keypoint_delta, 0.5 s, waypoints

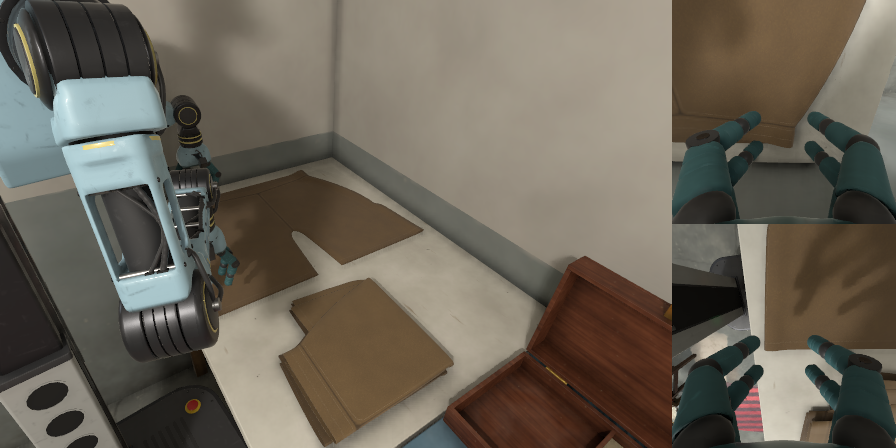R -239 587 618, 1 100 0, 83 0 56, 48, tips 19 -32 131, 19 32 131, -19 32 131, -19 -32 131. L -364 587 992, 0 100 0, -83 0 -56, 48, tips 19 32 131, 19 -32 131, -19 -32 131, -19 32 131. Base. Camera 669, 2 57 82, 100 -4 0

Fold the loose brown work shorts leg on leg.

R491545494t500500500i500499500m500499500r500500500 L476546516497499497504499502t500500500i500500500m500500500r500500500 B500500500
